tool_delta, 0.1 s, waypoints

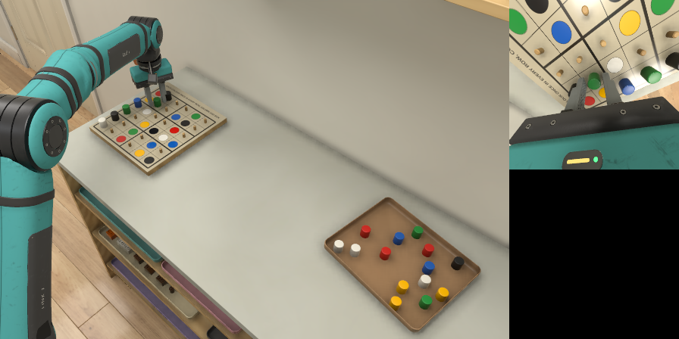R -298 845 1086, 0 100 0, -88 0 -47, 30. Camera 886, 0 73 69, 100 0 0

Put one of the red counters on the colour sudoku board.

R551479462500501499500
